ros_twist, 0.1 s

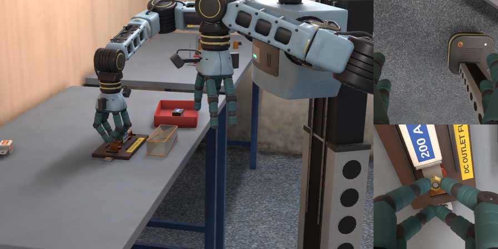R 516 -134 903, 0 0 -100, -75 66 0, 8, tips 18 -12 131, 19 12 131, -19 6 128, -19 -6 129. L 362 360 1105, 0 0 -100, 0 -100 0, 112, tips 19 66 131, 19 -66 131, -19 -66 131, -19 66 131. Base. Camera 713 1545 1466, -23 -93 -30, -97 24 0

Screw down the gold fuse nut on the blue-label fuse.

right_twist: {linear: {x: 0.011, y: -0.039, z: -0.005}, angular: {x: 0.01, y: 0.00, z: -2.07}}
right_gripper: {position: 0.000}
right_thumb: {thumb_x: 0.000, thumb_y: 0.000, thumb_z: 0.000}
right_index: {index_x: 0.000, index_y: 0.000, index_z: 0.000}
right_middle: {middle_x: 0.000, middle_y: 0.000, middle_z: 0.000}
right_ring: {ring_x: 0.000, ring_y: 0.000, ring_z: 0.000}
left_twist: {linear: {x: 0.000, y: 0.000, z: 0.000}, angular: {x: 0.00, y: 0.00, z: 0.00}}
left_gripper: {position: 0.112}
left_thumb: {thumb_x: 0.000, thumb_y: 0.000, thumb_z: 0.000}
left_index: {index_x: 0.000, index_y: 0.000, index_z: 0.000}
left_middle: {middle_x: 0.000, middle_y: 0.000, middle_z: 0.000}
left_ring: {ring_x: 0.000, ring_y: 0.000, ring_z: 0.000}
cmd_vel: {linear: {x: 0.000, y: 0.000}, angular: {z: 0.00}}
